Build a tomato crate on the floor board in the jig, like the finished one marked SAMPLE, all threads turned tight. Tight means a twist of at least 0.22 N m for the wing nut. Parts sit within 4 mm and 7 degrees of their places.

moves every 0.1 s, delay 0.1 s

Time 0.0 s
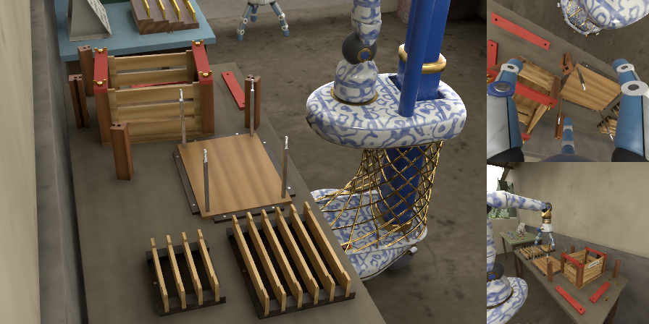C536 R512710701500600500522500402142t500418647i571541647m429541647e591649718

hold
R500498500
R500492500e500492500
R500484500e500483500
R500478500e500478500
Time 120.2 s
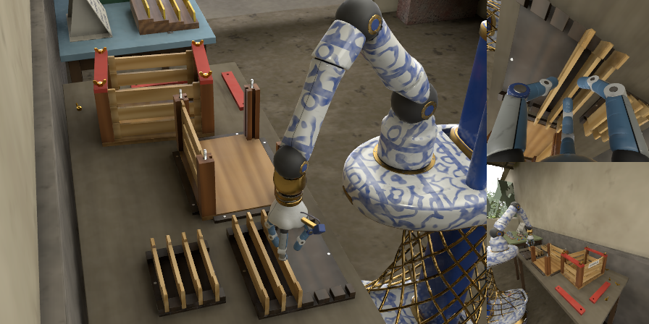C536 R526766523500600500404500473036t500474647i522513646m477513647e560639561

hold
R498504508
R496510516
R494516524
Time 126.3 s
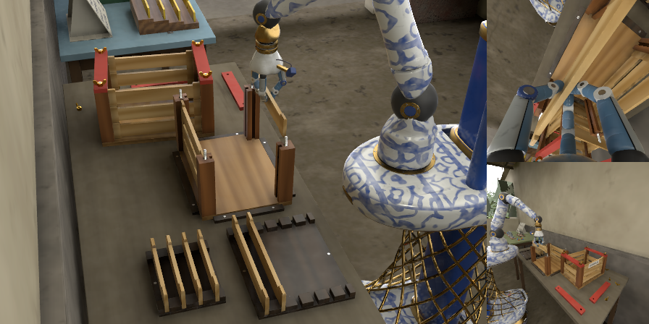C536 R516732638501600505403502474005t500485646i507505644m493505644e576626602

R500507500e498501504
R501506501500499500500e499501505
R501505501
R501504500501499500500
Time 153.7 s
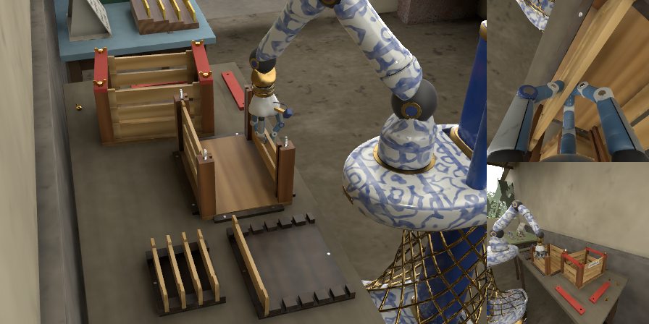C536 R517767638505600494404503474004t500486646i506506643m495506643e553641609

R500500500
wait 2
Ri489491491m511491491
Rt500511495i493493494m507493494
Rt500503499i499498499m501498499
Rt500499500i502500500m498500500
Rt500499500i503501500m497501500
Rt500499499i503501500m497501500
Rt500498499i503501500m497501500
Rt500494500i507503501m492503501
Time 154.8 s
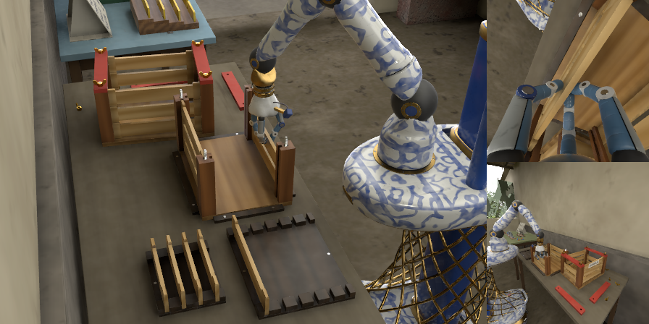C536 R517767638505600494404503474010t500483646i509507643m492507643e553641610

Rt500493500i509503502m491503502
Rt500496501i508503503m492503503
Ri505502502m495502502
hold
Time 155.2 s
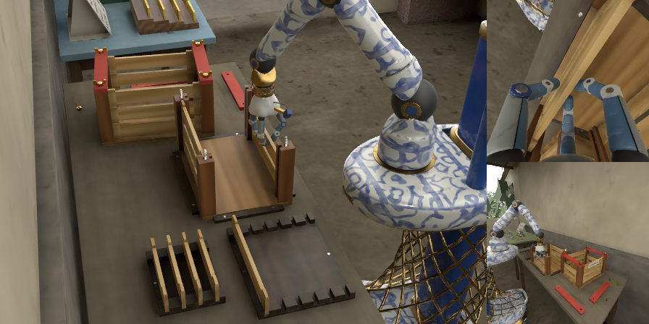C536 R517767638505600494404503474026t500477646i517510645m483510645e553641610

hold
R500492500501500500500t500497500i504502501m496502501
R500484499502500501500
R501479499502500501500
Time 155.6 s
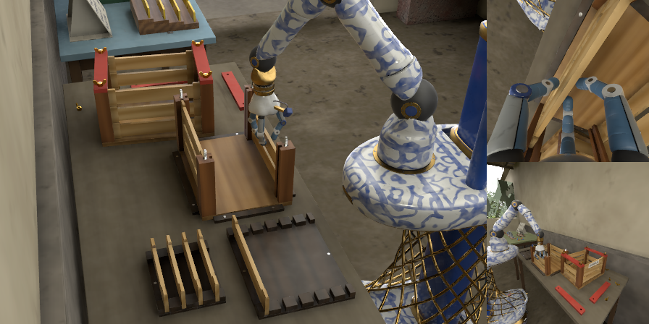C536 R517765638504600495404503474032t500475647i521512647m479512647e554640609

R501478500502500501500
R500478501502500501500
R501477500502500501500
R501479500502500501500
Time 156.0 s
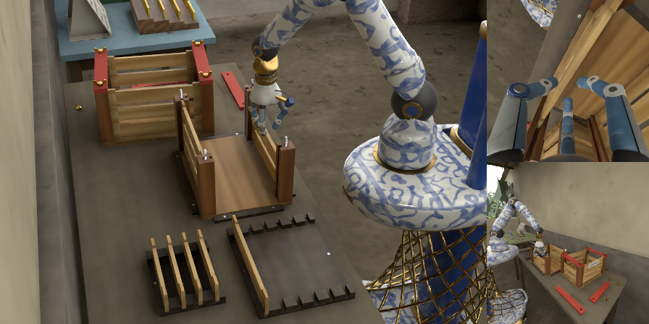C536 R517755638502600498403502474036t500474647i522513647m478513647e560635605

R501482500502500501500
R500489500
hold
hold
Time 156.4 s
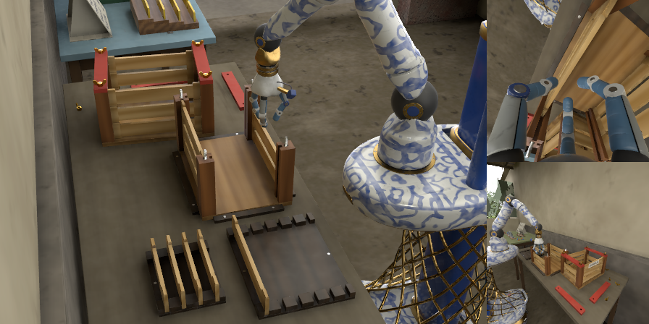C536 R517749638501600500403501474036t500474647i522513647m478513647e565631602

hold
Rt500503500i497498500m503498500
Rt500506500i495497500m505497500
hold
Rt500506500i495497500m505497500
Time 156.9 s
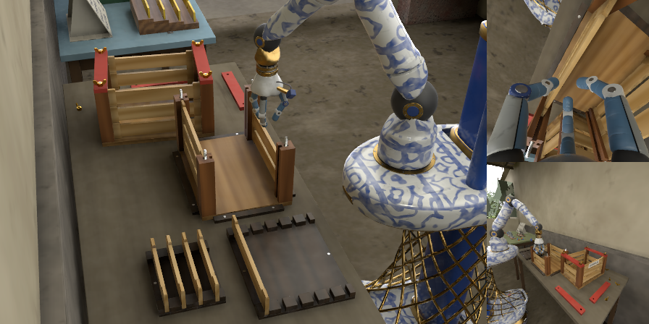C536 R517749638501600500403501474031t500477647i520512647m480512647e565631602

Rt500506500i495497500m505497500
Rt500506500i495497500m505497500
Rt500506500i495497500m505497500
Rt500506500i495497500m505497500
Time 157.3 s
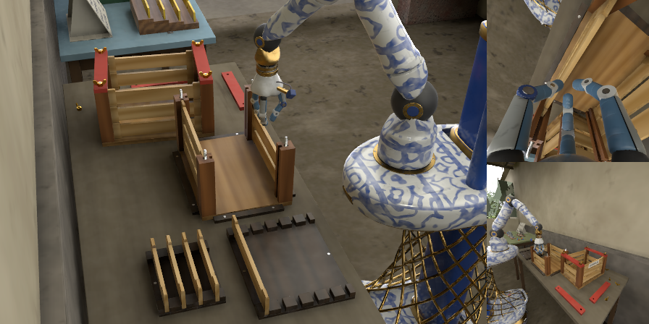C536 R517749638501600500403501474017t500484647i514508647m486508647e565631602

Rt500506499i495497499m505497499
Rt500506499i494497499m506497499
Rt500505500i495497500m505497500
Rt500504500i496497500m504497500
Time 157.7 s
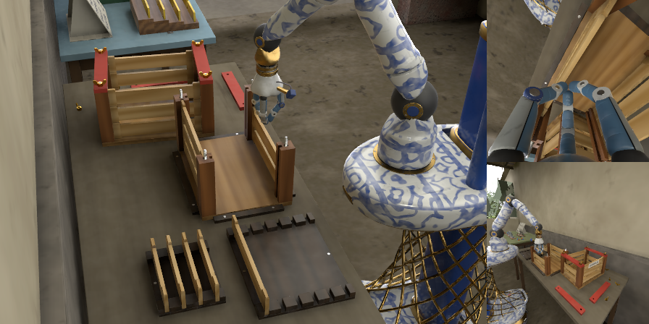C536 R517749638501600500403501474002t500492646i508505647m492505647e565631602

Rt500502499i497498498m503498498
Rt500505497i493496496m507496496
hold
Rt500505498
hold
R500499498m506496497
R499496490t500499499i499499498m501499498
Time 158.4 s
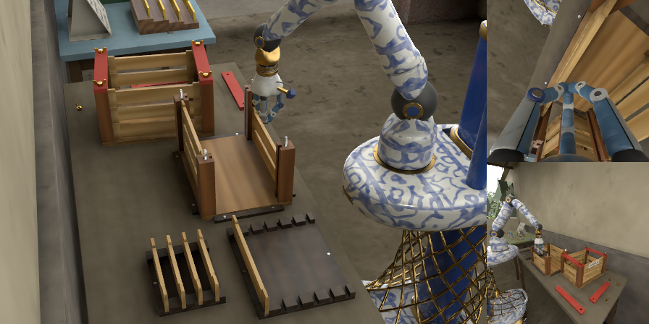C536 R517749638501600500403501474000t500493647i507504647m493504647e565631602

R498491480t500488500i509505500m491505500
R497486466t500483500i515508500m485508500
R496483453t500484500i514508500m486508500
R495483444
